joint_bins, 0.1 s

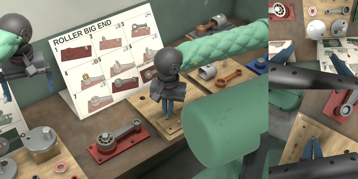R joints 99 35 -86 130 -82 91 -51, 571 18 911, 0 0 -100, 56 83 0, 6. L joints 145 66 -119 119 113 -101 50, 630 430 1083, 2 5 -100, -2 100 5, 110. Torso joints 481. Camera -211 351 1743, 73 -21 -65, -31 -95 -5

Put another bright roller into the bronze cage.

131 124 131 125 132 130 130 0 128 128 128 128 128 128 128 255 128
